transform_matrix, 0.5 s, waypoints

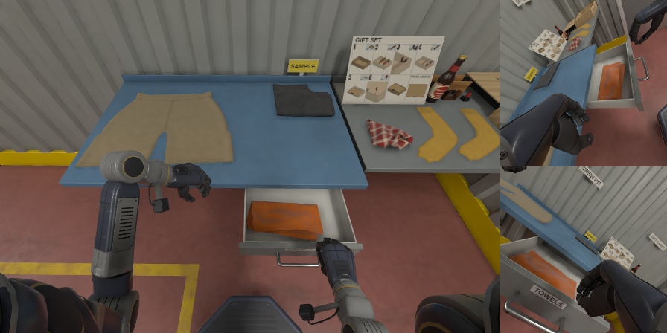R 287 -205 858, 45 -1 -89, 89 -1 45, 0, tips 16 41 122, 21 54 124, 4 55 124, -13 57 122, -27 58 109. L 421 155 953, 0 0 -100, -56 83 0, 20, tips 15 -29 125, 21 -65 126, 4 -64 125, -12 -65 122, -28 -66 110. Base. Head 0 53. Camera 106 0 1508, 61 0 -80, 0 -100 0
right matrix: 0.017 0.893 0.450 0.287 1.000 -0.015 -0.009 -0.205 -0.002 0.450 -0.893 0.858; gripper: 0.000; thumb: 0.016 0.041 0.122; index: 0.021 0.054 0.124; middle: 0.004 0.055 0.124; ring: -0.013 0.057 0.122; little: -0.027 0.058 0.109
left matrix: -0.828 -0.561 -0.001 0.421 -0.561 0.828 0.004 0.155 -0.001 0.004 -1.000 0.953; gripper: 0.020; thumb: 0.015 -0.029 0.125; index: 0.021 -0.065 0.126; middle: 0.004 -0.064 0.125; ring: -0.012 -0.065 0.122; little: -0.028 -0.066 0.110
base: 0.000 0.000 0.000
head: 0.001 0.918

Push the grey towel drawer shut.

right matrix: 0.019 0.801 0.598 0.250 1.000 -0.015 -0.011 -0.181 0.000 0.598 -0.801 0.819; gripper: 0.004; thumb: 0.015 0.037 0.124; index: 0.021 0.056 0.126; middle: 0.004 0.056 0.126
left gripper: 0.021; ring: -0.012 -0.064 0.122
head: 0.002 0.917
